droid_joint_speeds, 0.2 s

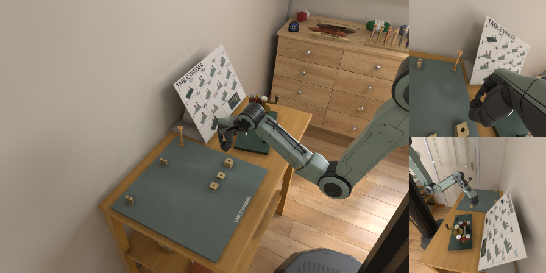R joints 12 8 112 -18 -86 35, 597 -158 89, 10 5 -99, 64 -76 2, 15, tips 21 32 149, 21 80 150, 8 54 75, -13 52 68. Torso joints 675. Base. Camera 332 761 976, 26 -70 -66, -94 -34 -2

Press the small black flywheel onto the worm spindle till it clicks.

[-0.07, 0.13, -0.03, -0.21, -0.22, -0.85, 1.00, 0.000, 0.000, 0.000, 0.000, 0.000, 0.000, 0.000, 0.000, 0.000, 0.000, 0.000, 0.000, 0.000, 0.000, 0.000, 0.00]
